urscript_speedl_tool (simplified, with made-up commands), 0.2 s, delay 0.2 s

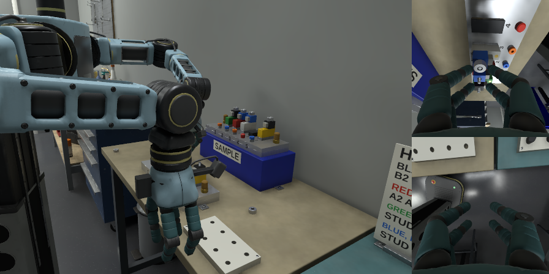R -46 297 383, 0 100 0, 47 0 -88, 32, tips 19 -24 131, 19 24 131, -19 24 131, -19 -24 131. L -70 318 893, -21 93 31, -83 0 -55, 23, tips 19 19 131, 19 -20 131, -19 -18 130, -19 18 130. Base. Camera 1288, 1 30 95, 100 -2 0

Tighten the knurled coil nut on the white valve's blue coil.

right: speedl(in_tool([0.000, 0.000, 0.000, 0.00, 0.00, 0.00]), a=5)
right: rq_move(183)
right: set_thumb([0.000, 0.000, 0.000])
right: set_index([0.000, 0.000, 0.000])
right: set_middle([0.000, 0.000, 0.000])
right: set_ring([0.000, 0.000, 0.000])
left: speedl(in_tool([-0.003, 0.002, -0.003, -0.07, 0.01, -0.11]), a=5)
left: rq_move(198)
left: set_thumb([0.000, 0.000, 0.000])
left: set_index([0.000, -0.006, 0.002])
left: set_middle([0.000, 0.000, 0.000])
left: set_ring([0.000, 0.000, 0.000])
set_base([0.000, 0.000, 0.00])
